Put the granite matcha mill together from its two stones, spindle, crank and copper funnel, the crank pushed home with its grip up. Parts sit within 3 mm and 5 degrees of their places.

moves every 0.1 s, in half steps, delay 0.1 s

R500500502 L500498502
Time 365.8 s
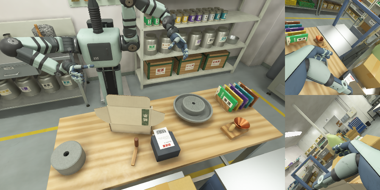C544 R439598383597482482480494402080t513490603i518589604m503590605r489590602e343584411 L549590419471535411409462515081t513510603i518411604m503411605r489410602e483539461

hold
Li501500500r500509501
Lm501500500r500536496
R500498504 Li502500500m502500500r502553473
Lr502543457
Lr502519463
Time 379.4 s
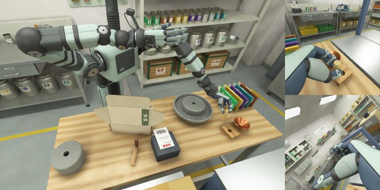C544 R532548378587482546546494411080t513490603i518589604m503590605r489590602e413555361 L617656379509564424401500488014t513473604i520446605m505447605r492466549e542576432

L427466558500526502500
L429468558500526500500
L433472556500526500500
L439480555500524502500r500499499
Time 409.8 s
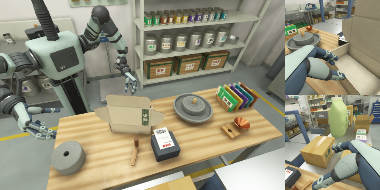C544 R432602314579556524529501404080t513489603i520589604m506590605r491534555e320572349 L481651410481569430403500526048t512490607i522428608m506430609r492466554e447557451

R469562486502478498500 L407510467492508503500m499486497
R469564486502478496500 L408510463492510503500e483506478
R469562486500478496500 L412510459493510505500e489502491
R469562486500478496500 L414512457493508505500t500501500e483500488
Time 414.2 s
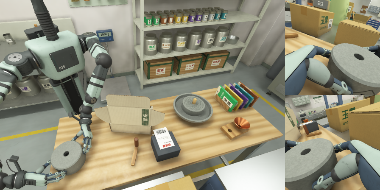C544 R406679308546547575585500447080t512488603i519592603m506590605r491534555e331624340 L422679332455547424414500552081t512513602i519408603m505410605r492466555e447610427

R511500526t502504501i502495502 Lt503495502i502505502
R510500521t503505502i503493503m500497500 L483496492t504492503i503507503m501502500
Rt504507503i503492504 Lt505490504i503508503m501503500
Rt506507503i503491504 Lt506489505i503509504
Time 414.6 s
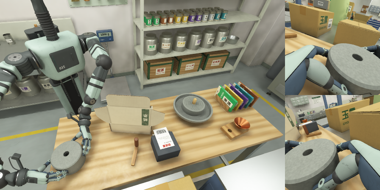C544 R407679309548548574584500446080t510485601i517594602m505592605r491534555e329623340 L422680331455548424414500551081t509517600i518406602m504408605r492466555e447612427

R508500521t506509503i503490504m501496501 Lt507488505i504511504m502504501
R511500526i504489504 L481496490t507486505i504512504
R513500530t506510504i504488505 L480496485t508485506i504513505
R515500530t507512505i504487505m501495502 L476496485t508483507i503514505m501505502
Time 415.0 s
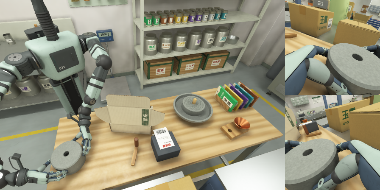C544 R407679309548548574584500446080t510485601i518594602m505592604r491534555e329622340 L422680330455548424414500551081t509518600i519405602m505408604r492466555e447612427

R515500530i505485505 L476496485t509480507i503516505
R514500532t509514505i505484505m501494502 Lt510478507i503517505m502506502
R516500534t510515505i505484505 L474494485t511476508
R516494534t510516506i505482506m502493502 L474488485t512474508i503518506
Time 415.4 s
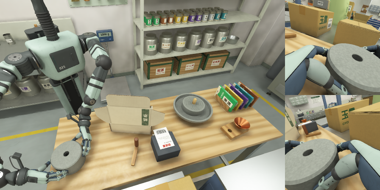C544 R407679309548548573583500445080t509485601i518594602m505592605r491534555e329622340 L422680330455548425414500551081t509520599i520406602m505408605r492466555e446612426

R516484534t511517506i505481506 L474478485t513472508i503519506m502507502
R516474532t512518505i506480506m502492501 L474466485t514470508i503521506
R516460534t514518505i506479506 L474454485t516468508i503522506m502508502
R518444534t516519506i506479506m503492501 L475440487t518467508i504522506
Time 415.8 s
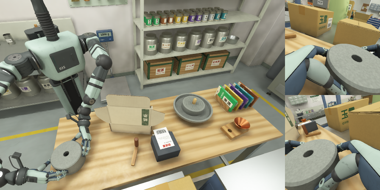C544 R407678309548548573583502445080t507485601i517593602m504591605r491534555e327619339 L422679330455549426414499551081t506519599i518406602m504408605r492466555e447610427

R518438536t519522507i506478506 L477430489t522466508i504523506m503509501
R520436537t521523507m503492502 L479426487t525465507i504524506m504510501
R520442537t523525507i507478505m503492501 L482432486t527463507i504525506
R520460535t524527507 L482448484t528462507m504511502
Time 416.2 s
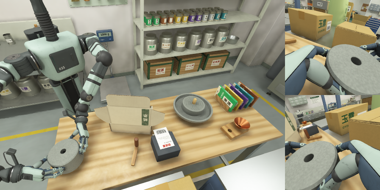C544 R407669310548548573583501444080t504483599i517592603m505591605r491534555e324612339 L421671330456550426414500551081t503517599i518407602m504408605r492466555e449605428

Rt525528506i507477505m503492501 Lt530462506i505527506
R520484535t525530506 Lt531461506
Rt525531506i507475506m502491502 Lt531461505i504528506m504512501
Rt525532505 Lt531460505i504529506
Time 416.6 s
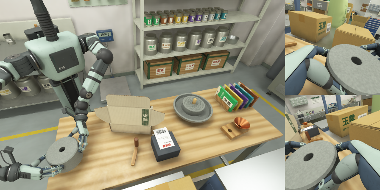C544 R407666309548548573583501445080t507484600i519592603m506591605r491534555e323610339 L421668330455550426414500552081t504518599i519407603m505408605r492466555e449603428

Rt525534505i506474505
Rt524535505i506474505m501491501 Lt530460505m503512501
Rt524536505i506473505 Lt530460505
R522482537t524537505m501490501 L476468483m502512502
